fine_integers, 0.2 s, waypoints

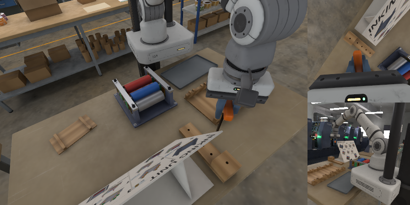R 717 -51 235, -1 0 -100, -57 -82 1, 17. Base. Camera 891 -272 552, -66 17 -73, 35 93 -9
71688,-5092,23491,29900,-9380,-171,1705,0,0,0

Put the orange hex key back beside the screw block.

76115,-4228,21224,30875,-5687,-75,0,13,0,0
